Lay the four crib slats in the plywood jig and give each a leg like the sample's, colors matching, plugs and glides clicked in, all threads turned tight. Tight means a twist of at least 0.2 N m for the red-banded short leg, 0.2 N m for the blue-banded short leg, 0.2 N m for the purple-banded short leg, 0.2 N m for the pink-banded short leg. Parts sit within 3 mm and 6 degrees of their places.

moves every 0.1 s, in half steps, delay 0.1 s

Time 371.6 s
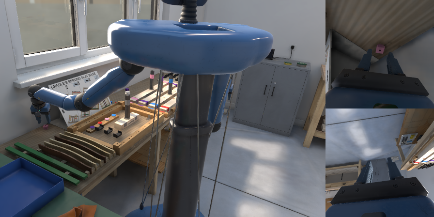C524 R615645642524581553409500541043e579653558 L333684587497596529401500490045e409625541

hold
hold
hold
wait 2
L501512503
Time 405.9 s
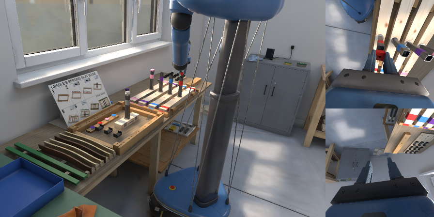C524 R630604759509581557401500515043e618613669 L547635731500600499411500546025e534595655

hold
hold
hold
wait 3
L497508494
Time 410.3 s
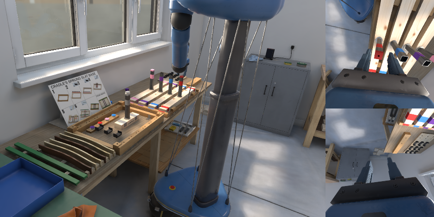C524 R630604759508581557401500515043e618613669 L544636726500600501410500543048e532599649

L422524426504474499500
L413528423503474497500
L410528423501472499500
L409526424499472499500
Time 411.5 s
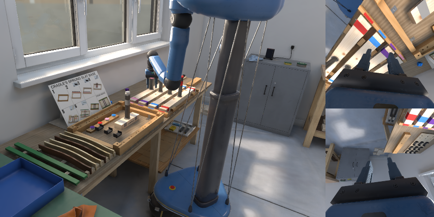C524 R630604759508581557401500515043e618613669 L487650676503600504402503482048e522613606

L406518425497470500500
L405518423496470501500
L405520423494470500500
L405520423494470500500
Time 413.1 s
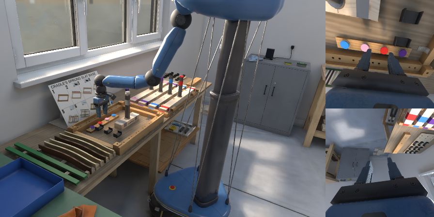C524 R630604759509581557401500515043e618613669 L413679610502600500451501413048e491607603

L494520497
hold
hold
hold
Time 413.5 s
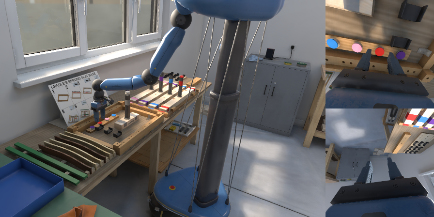C524 R630604759509581557401500515043e618613669 L411684608501600500453500412048e488605603

hold
hold
hold
L500514500
L500530500
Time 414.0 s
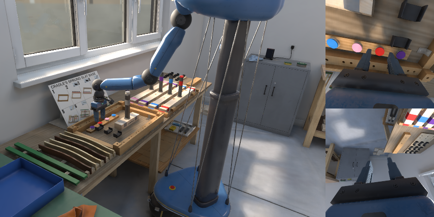C524 R630604759509581557401500515043e618613669 L411685608501600499453500412048e488605603

L500532500
L499528499
L500516500
hold
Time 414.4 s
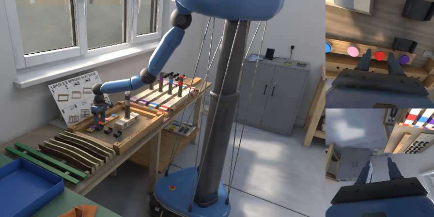C524 R630604759509581557401500515043e618613669 L411692608501600499453500412048e485604603

hold
L501500499500500500460
L500500500500500500460
L500500500500500500460
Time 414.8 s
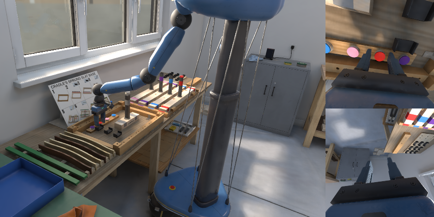C524 R630604759509581557401500515043e618613669 L411692608501600499453500412048e485604603

hold
hold
L500498500500500500465
hold
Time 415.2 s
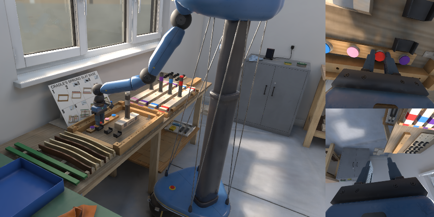C524 R630604759509581557401500515043e618613669 L411692608501600499453500412029e485604603

hold
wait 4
L500488500
L503474500
L516462510500504500500
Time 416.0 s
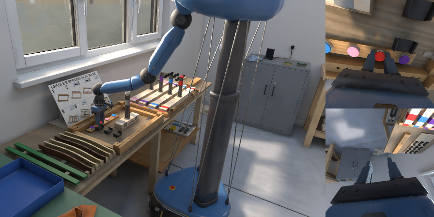C524 R630604759509581557401500515043e618613669 L411691608501600499453500412029e485604603

L531452522501508499500
L544440538501514496500
L556430552501522496500
L563428564501526496500
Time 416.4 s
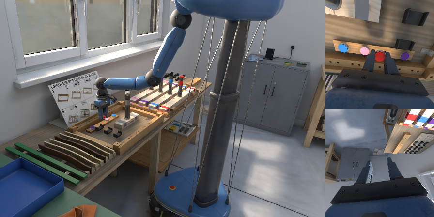C524 R630604759509581557401500515043e618613669 L417680613502600500447501415029e494608604

L567430571501528496500
L571438576501528496500
L576448580503528497500
L579458583503526497500
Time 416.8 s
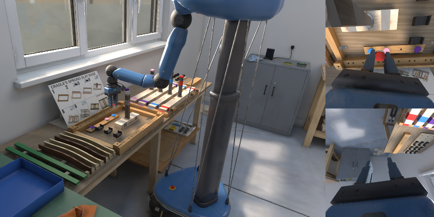C524 R630604759509581557401500515043e618613669 L431665628503600500431502428029e506611606

L580464584503526497500
L583470584504524499500
L586474584503524500500
L587478583503524500500
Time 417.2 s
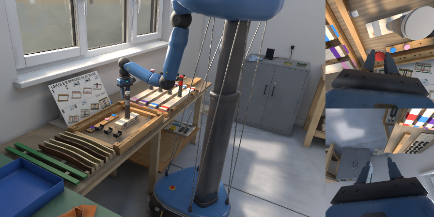C524 R630604759509581557401500515043e618613669 L449656646504600501418504442029e515613606

L587480583504524501500
L588482584506522500500
L588482584504522499500
L588482584503522500500
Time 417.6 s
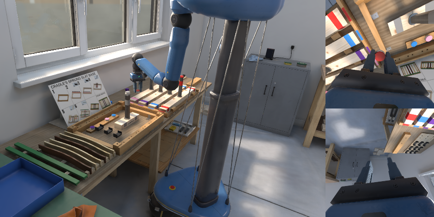C524 R630604759509581557401500515043e618613669 L468652664503600502409503458029e519613606

L587482585504522501500
L588482584504522501500
L588482584503522500500
L588480584503522500500
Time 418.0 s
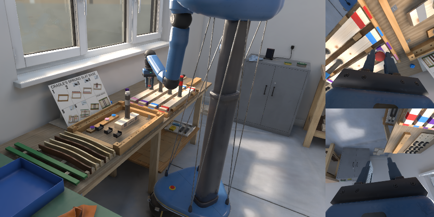C524 R630604759509581557401500515043e618613669 L487648682502600503404502473029e520613611

L590480583503522500500
L590478583503522500500
L588478581501522501500
L590476580501522501500
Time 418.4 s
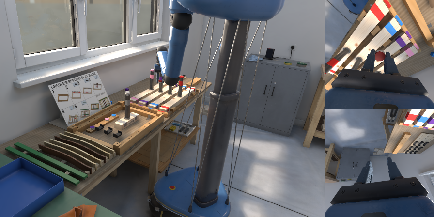C524 R630604759509581557401500515043e618613669 L504644698501600504401502488029e520610623

L591472578501520501500
L593468577501522501500
L591468573500522500500
L585466564497520500500
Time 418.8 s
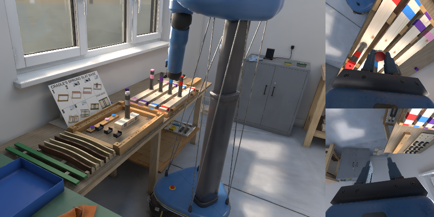C524 R630604759509581557401500515043e618613669 L526638717500600505400500506029e525605639

L577466553496518501500
L561474535494516500500
L543486517494512500500
L523504505
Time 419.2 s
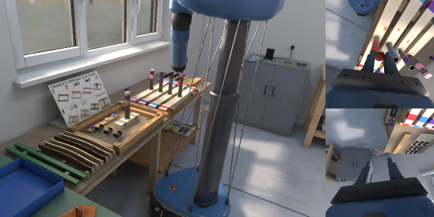C524 R630604759509581557401500515043e618613669 L543631729500600501402500520029e532596653

L508516500
L501514499
hold
hold
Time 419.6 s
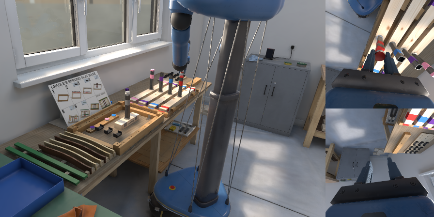C524 R630604759509581557401500515043e618613669 L547633730500600500403500523029e534596654

hold
hold
hold
hold
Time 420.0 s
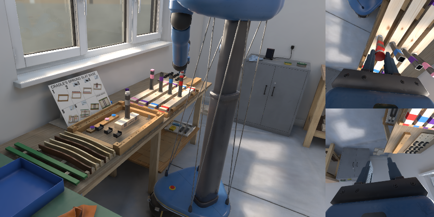C524 R630604759509581557401500515043e618613669 L547633730500600500403500523029e534596654

hold
L499510501
L499520501
L500520500
L500518500
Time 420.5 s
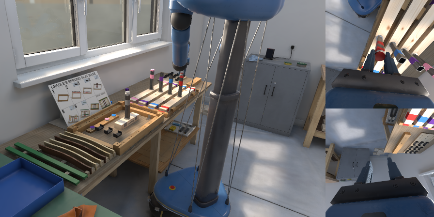C524 R630604759509581557401500515043e618613669 L546636730500600500403500523029e534596654

L500518500
L500518500
L500520500
L499528499
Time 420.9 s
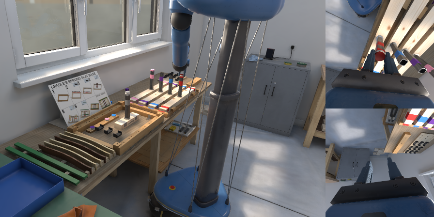C524 R630604758509581558401500515043e618613669 L547638730500600500403500523029e534596653

L497534500
L497540500
hold
hold
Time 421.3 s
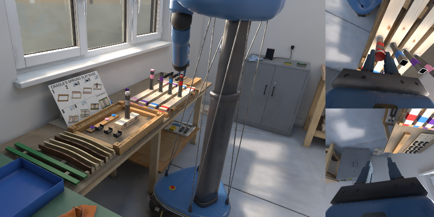C524 R630604758508581558401500515043e618613668 L547639730500600501403500523029e534596653

hold
L497528500
L499518499
L499506499
L499498499
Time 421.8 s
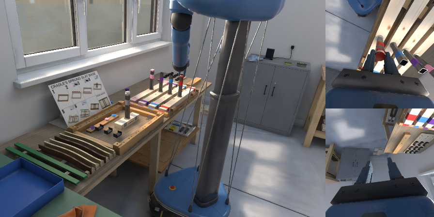C524 R630604758508581558401500515043e618613669 L547639730500600501403500523029e534596653

L499496499
L500496500
hold
hold
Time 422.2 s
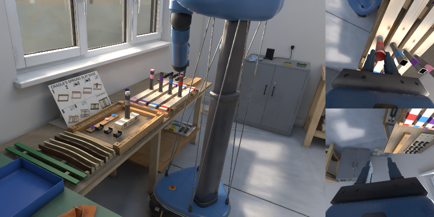C524 R630604759509581557401500515043e618613669 L546638730500600500403500523029e534597653

hold
L500496500497500500514
hold
hold
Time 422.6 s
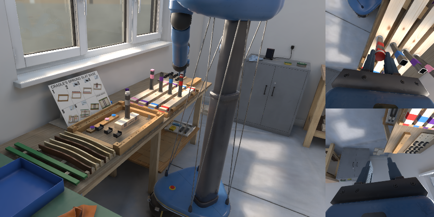C524 R630604759509581557401500515043e618613669 L546638730500600500403500523029e534596653

L500498497500500500500
L500500497
hold
hold
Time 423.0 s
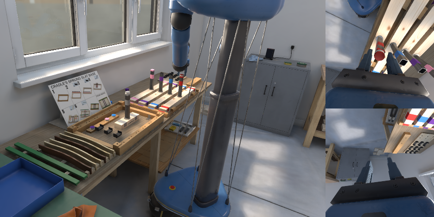C524 R630604759509581557401500515043e618613669 L546638730500600500403500523043e534596653

hold
L500486500
L499472499500500500506
L489470489507496499500
L476478473513492496500
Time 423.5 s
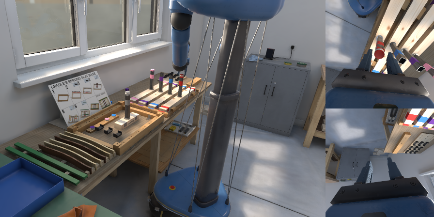C524 R630604759509581557401500515043e618613669 L546635730500600500403500523043e534596654

L450494451514486494500
L426510433511482494500
L410522426507478496500
L403528425501476496500
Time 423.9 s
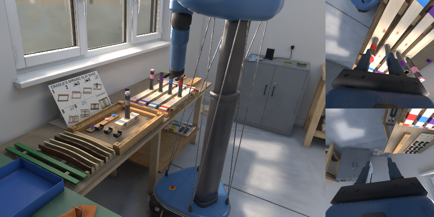C524 R630604759508581557401500515043e618613669 L538633722503600508401502515049e528604640

L402528423499474496500
L400528425497472497500
L400526427496472499500
L400526427494472497500
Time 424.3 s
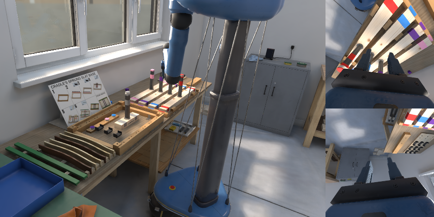C524 R630604759508581557401500515043e618613669 L514639703505599511400506493049e522610623

L397526427494470497500
L395524427494470497500
L396524429493470499500
L396524429493470499500
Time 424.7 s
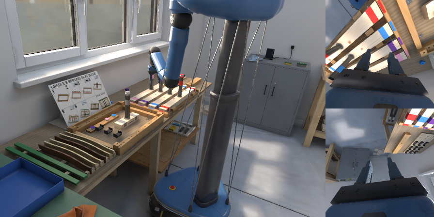C524 R630604759508581557401500515043e618613669 L494644689505599509404508474049e519612613

L396524429491470497500
L396524426491470497500
L396524426492472500500
L396524426493476501500
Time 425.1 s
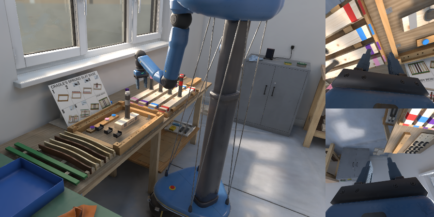C524 R630604759508581557401500515043e618613669 L472649673507600505413508452049e516612611

L397524425494478500500
L399526423494480500500
L400528422494482500500
L404530420496482501500
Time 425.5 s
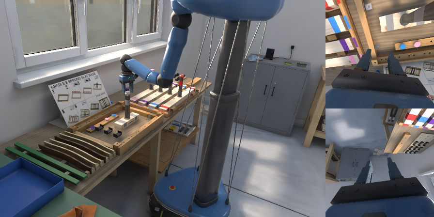C524 R630604759508581557401500515043e618613669 L447655654507600502424507435049e509611611

L406534419496482501500
L410540417497482503500
L424550423499480504500
L441560431497476506500
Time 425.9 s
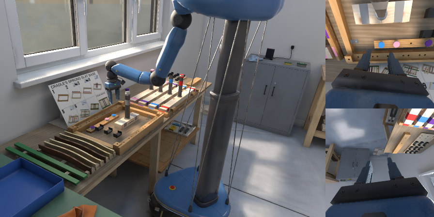C524 R630604759508581557401500515043e618613669 L427663636507600501434506425049e498609610

L467570448496474507500
L488574466496474510500
L500564483497482509500
L503546494
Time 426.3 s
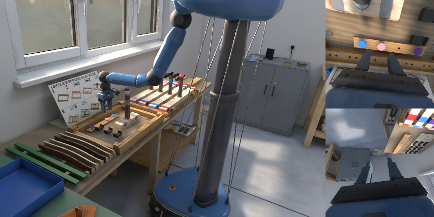C524 R630604759509581557401500515043e618613669 L419676625504600501448502415049e495608607

L500524500499498501500
hold
hold
hold
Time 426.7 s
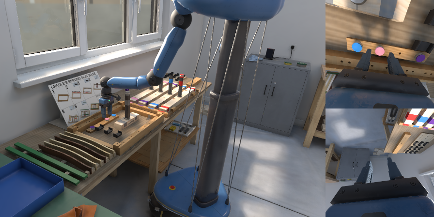C524 R630604759509581557401500515043e618613669 L419684624501600499453500412049e495608607

hold
hold
hold
L501514499
L504528499
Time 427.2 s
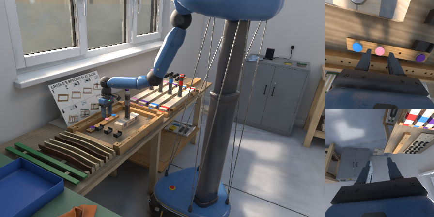C524 R630604759509581557401500515043e618613669 L419685624501600499453500412049e495608607

L504532499
L501528499
L500516500
L500504500
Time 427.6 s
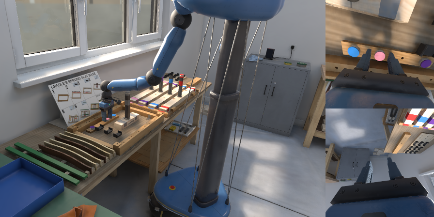C524 R630604759509581557401500515043e618613669 L420691623501600499453500412049e493607608

hold
L501498499500500500460
L501500499500500500460
L500500500500500500460
hold
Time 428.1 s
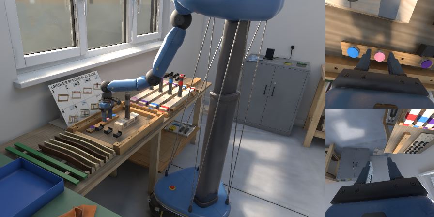C524 R630604759509581557401500515043e618613669 L420692623501600499453500412049e493607608

hold
L500500500500500500466
hold
hold
hold
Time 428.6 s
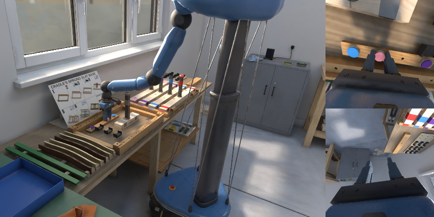C524 R630604759509581557401500515043e618613669 L420692623501600499453500412029e493607608

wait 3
L500488500
L501472499
L507452496501508499500
L511434494503514497500
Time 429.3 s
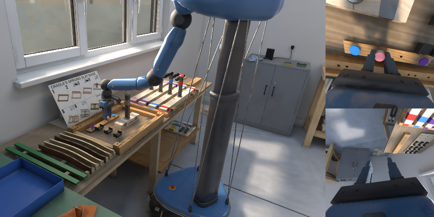C524 R630604759509581557401500515043e618613669 L420687623501600500452500412029e494608607

L504422507503518494500
L496418524503520494500
L492416551500514497500
L495422571500508500500
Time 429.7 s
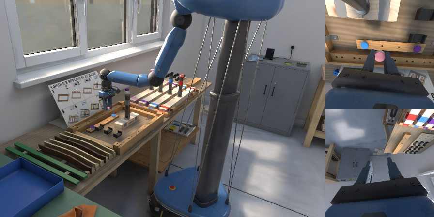C524 R630604759509581558401500515043e618613669 L420670627503600501441503419029e496609607

L498432576
L501444571500502500500
L502460552
L502474533
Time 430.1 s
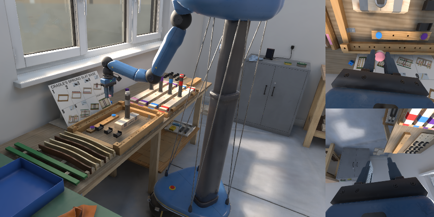C524 R630604759509581557401500515043e618613669 L420656643503600500438502421029e493607613

L500488514
L500496503
L500500500
hold
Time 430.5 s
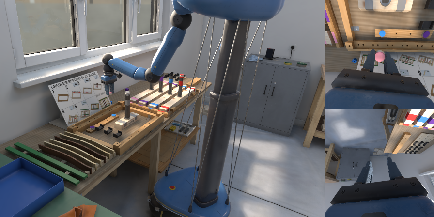C524 R630604759509581557401500515043e618613669 L420654645503600501438503421029e491606615

hold
B501499492
B502498479
B504496465
L501498501499500501500 B506494453
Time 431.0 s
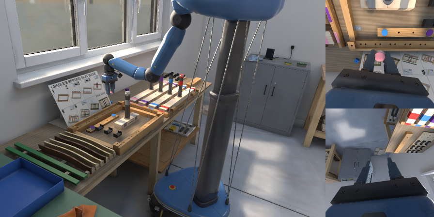C524 R634604757510581557402500518043e619613668 L421654650503600501436503423029e492606618

B507492442
B508491434
B508491430
B508491429
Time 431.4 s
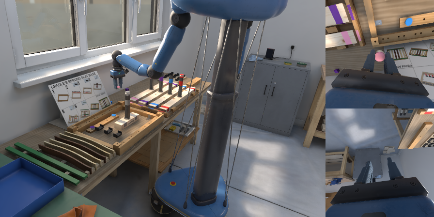C524 R660604751520581555406500534043e630613665 L431654682503600500424502435029e495606637

B508491431
B507491435
B506493443
B505494454
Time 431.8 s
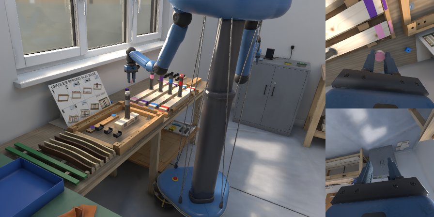C524 R689604736531581549415500553043e641613659 L451654717503600499412502453029e504606660

B504496467
B502498481
hold
hold
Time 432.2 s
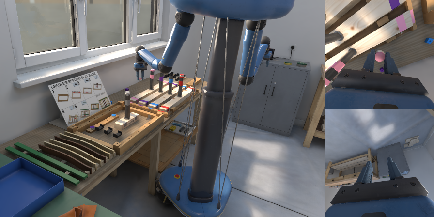C524 R703605726536582545422500562043e647613654 L465653733502600499407502462029e511606670

hold
L500500500
hold
hold
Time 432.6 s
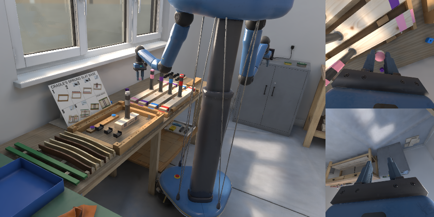C524 R702604726536581546422500562043e647613654 L464654732503600499407502462029e510606670

hold
hold
hold
L511484515500502500500
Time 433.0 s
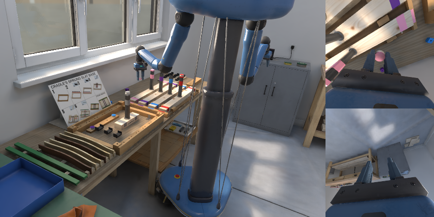C524 R703604726536581545422500562043e647613654 L464654733503600499407502462029e511606670

L524464533
L537444555501504502500
L550432571501508502500
L557428583503508503500
